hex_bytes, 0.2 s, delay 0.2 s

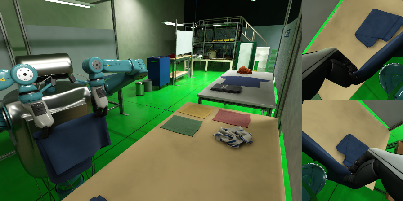R -397 307 525, -34 88 32, 65 47 -60, 1, tips 18 31 125, 21 48 125, 4 47 124. L -255 308 678, -34 88 32, -65 -47 60, 2, tips 15 -31 125, 22 -49 125, 4 -48 126. Base. Camera 1435, -1 34 94, 100 3 0

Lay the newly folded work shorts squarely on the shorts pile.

800800800800800800FF6800800800800800800800800800800800800800800800FFF8008008008008008008008008008B65B9887
